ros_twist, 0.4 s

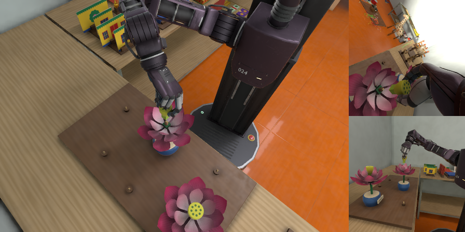R 470 -149 279, 33 0 -94, 9 100 3, 29, tips 13 18 105, 20 60 105, 5 59 105, -8 36 47, -19 35 43. Base. Camera 732 18 752, -46 -24 -86, -52 85 4

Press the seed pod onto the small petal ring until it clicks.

twist: {linear: {x: -0.009, y: 0.001, z: -0.005}, angular: {x: 0.00, y: 0.00, z: -0.01}}
gripper: {position: 0.014}
thumb: {thumb_x: 0.000, thumb_y: 0.000, thumb_z: 0.000}
index: {index_x: 0.000, index_y: 0.000, index_z: 0.000}
middle: {middle_x: 0.000, middle_y: 0.000, middle_z: 0.000}
ring: {ring_x: 0.000, ring_y: 0.000, ring_z: 0.000}
little: {little_x: 0.000, little_y: 0.000, little_z: 0.000}
cmd_vel: {linear: {x: 0.000, y: 0.000}, angular: {z: 0.000}}
